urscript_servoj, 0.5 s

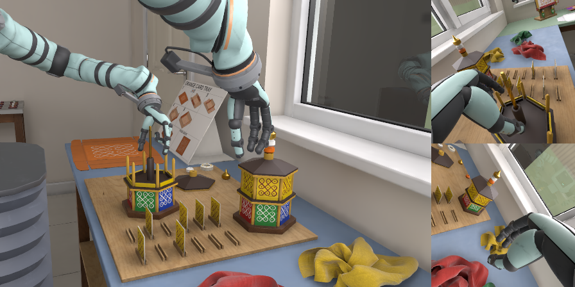R joints 66 95 -68 124 89 -49 42, 452 -290 270, 0 0 -100, 90 43 0, 23, tips 13 21 105, 18 57 105, 3 57 105. L joints 48 61 -56 106 113 -53 10, 423 124 164, -34 -29 -89, -63 77 -2, 39, tips 13 -4 105, 13 -76 106, 5 -37 60. Torso joints 275. Base. Camera 172 -770 415, 41 88 -25, 91 -42 3
servoj([1.1592, 1.6509, -1.1783, 2.1583, 1.5577, -0.8574, 0.7318]) # right
rq_move(182) # right
set_thumb([0.013, 0.021, 0.105]) # right
set_index([0.018, 0.057, 0.105]) # right
set_middle([0.003, 0.057, 0.105]) # right
servoj([0.8439, 1.0632, -0.9714, 1.8454, 1.9641, -0.9270, 0.1770]) # left
rq_move(130) # left
set_thumb([0.013, -0.004, 0.105]) # left
set_index([0.013, -0.076, 0.106]) # left
set_middle([0.005, -0.037, 0.060]) # left
set_torso([0.275])
set_base([0.000, 0.000, 0.0000])

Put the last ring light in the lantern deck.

set_thumb([0.013, 0.021, 0.104]) # right
set_index([0.018, 0.058, 0.105]) # right
set_middle([0.003, 0.058, 0.105]) # right
servoj([0.8345, 1.1487, -0.9615, 1.8645, 1.7907, -0.8008, 0.4027]) # left
rq_move(122) # left
set_thumb([0.013, -0.002, 0.105]) # left
set_index([0.012, -0.077, 0.106]) # left
set_middle([0.005, -0.036, 0.062]) # left
set_base([0.000, 0.000, -0.0002])
